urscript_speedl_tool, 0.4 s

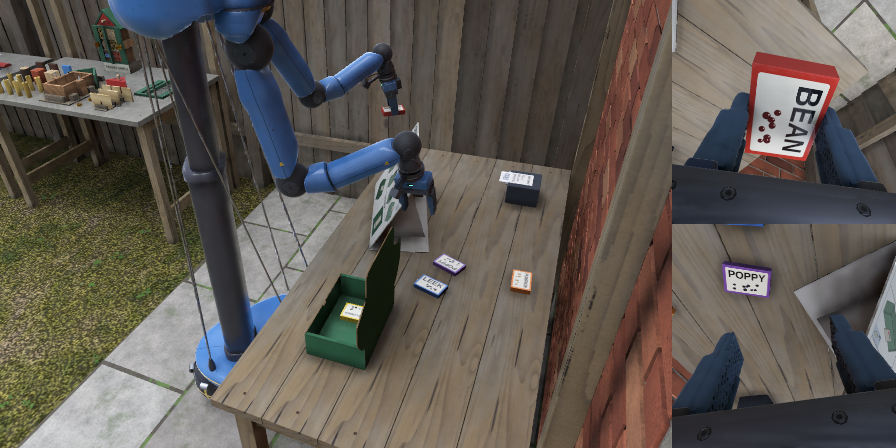R 204 828 1269, 21 96 18, -88 10 46, 73. L 192 815 1955, 20 98 2, -10 0 99, 54. Base. Camera 1057, -2 57 82, 100 4 0

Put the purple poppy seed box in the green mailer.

speedl(in_tool([-0.035, -0.128, 0.034, -0.29, 0.03, -1.07]), a=5) # right
rq_move(27) # right
speedl(in_tool([0.000, 0.000, 0.000, 0.00, 0.00, 0.00]), a=5) # left
rq_move(116) # left
set_base([0.000, 0.000, 0.000])
